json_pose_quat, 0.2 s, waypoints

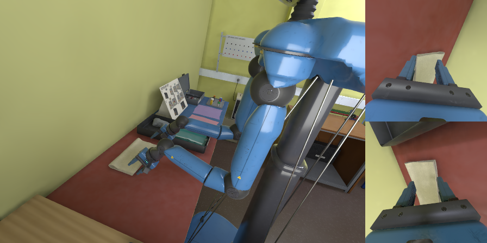R 543 -120 74, 64 0 -77, -77 2 -64, 56. L 535 142 72, 64 0 -77, 77 1 64, 50. Base. Camera 183 761 704, 21 -87 -45, -94 -30 14
{"right": {"position": [0.543, -0.120, 0.074], "rotation": [0.242, -0.659, 0.670, -0.241], "gripper": 0.056}, "left": {"position": [0.535, 0.142, 0.072], "rotation": [0.242, 0.661, 0.668, 0.240], "gripper": 0.050}, "base": [0.000, 0.000, 0.000]}

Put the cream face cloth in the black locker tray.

{"right": {"position": [0.543, -0.110, 0.087], "rotation": [0.230, -0.627, 0.708, -0.229]}, "left": {"position": [0.521, 0.154, 0.088], "rotation": [0.240, 0.653, 0.680, 0.232]}}
